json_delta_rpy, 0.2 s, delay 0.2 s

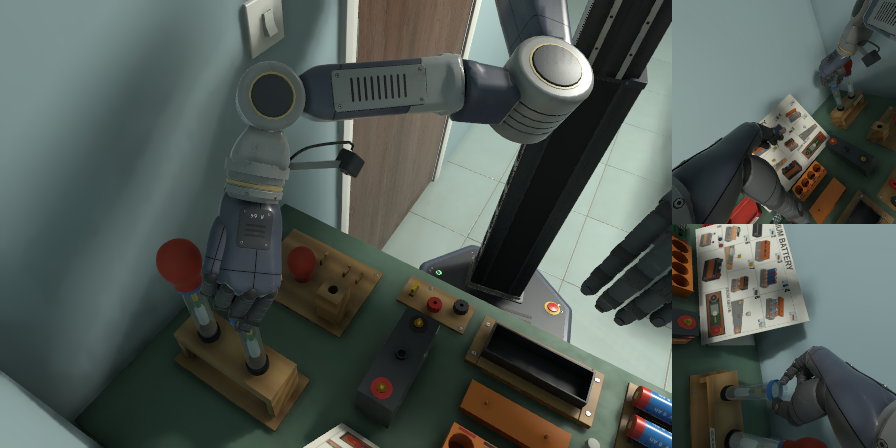R 655 -387 1055, 21 -29 -93, 86 52 3, 10, tips 14 30 124, 15 66 125, 7 45 63, -10 43 56, -22 42 51. L 539 -25 1183, 3 -16 -99, -85 52 -11, 96, tips 15 12 123, 21 -106 124, 4 -106 125, -13 -107 122, -28 -104 102. Base. Camera 871 -189 1524, -61 -23 -76, -37 93 1

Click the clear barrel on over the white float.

{"right": {"position": {"x": -0.7, "y": -0.4, "z": 0.8}, "grip": 0.00}}
